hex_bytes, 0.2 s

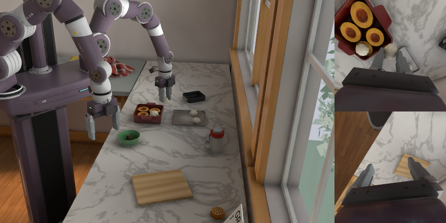R -218 634 1133, 0 100 0, 72 0 69, 94. L -1 759 1705, 1 100 1, 78 -2 63, 35. Base. Camera 854, 1 44 90, 100 -1 0

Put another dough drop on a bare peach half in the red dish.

80080080080080080000093B64580A800800800A40800800800
